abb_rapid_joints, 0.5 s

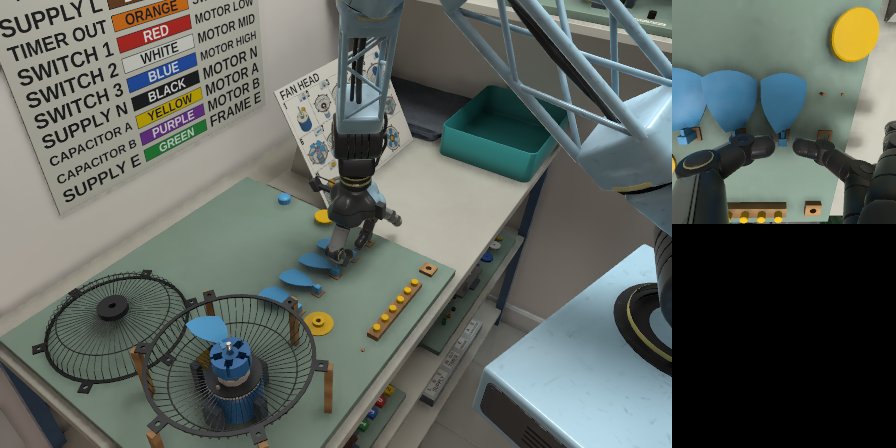R joints -30 45 -29 120 47 26 38, 613 46 37, 1 -3 -100, 29 -96 3, 20, tips 0 -23 158, 30 125 157, 0 21 160, -30 124 157. Torso joints 596. Base. Camera -1 584 763, 61 -49 -63, -61 -79 2
MoveAbsJ [-30.1,45.4,-29.5,119.8,46.8,25.9,38.1], vmax, fine, tool0;
g_MoveTo 20.1;
Set_thumb [0.0,-22.8,157.9];
Set_index [30.3,124.9,156.6];
Set_middle [0.0,20.6,160.0];
Set_ring [-30.3,124.3,157.2];
Set_torso [596.1];
Set_base [0.0,0.0,0.0];

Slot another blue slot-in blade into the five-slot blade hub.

MoveAbsJ [-30.0,45.5,-29.3,119.8,46.9,25.8,38.0], vmax, fine, tool0;
g_MoveTo 5.9;
Set_thumb [0.0,-16.7,157.9];
Set_index [30.3,125.6,156.3];
Set_middle [0.0,12.5,160.1];
Set_ring [-30.3,123.8,158.0];
Set_base [0.2,0.1,0.0];
